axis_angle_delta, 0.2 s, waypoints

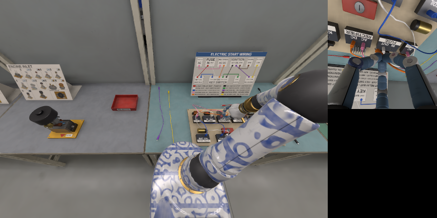R 382 -249 154, 25 14 -96, 19 96 19, 1, tips 0 -8 147, 7 4 143, -8 4 144. Base. Head 0 55. Camera 12 151 769, 57 0 -82, 0 -100 0

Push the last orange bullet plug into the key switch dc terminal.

position: -4.3 -3.2 -0.4; rotation: 0.67 0.03 -0.74 15.6; gripper: 0.0; thumb: 0.0 0.1 0.0; index: -1.2 -0.4 -0.8; middle: 1.1 -0.2 -0.6
base: 0.0 0.0 0.0
